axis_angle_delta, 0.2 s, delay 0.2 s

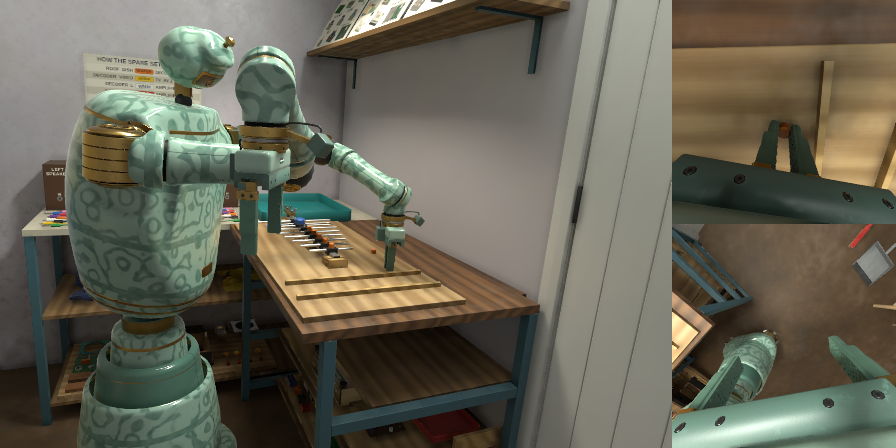R 412 -390 271, 0 0 -100, 0 -100 0, 110. L 591 273 31, 0 -1 -100, 27 -96 1, 15. Base. Camera 597 -1003 440, -13 97 -23, 99 14 6

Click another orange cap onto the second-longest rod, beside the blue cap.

right position: 0.0 0.0 0.0
left position: -1.0 0.9 3.4; gripper: 0.0
base: 0.0 0.0 0.0
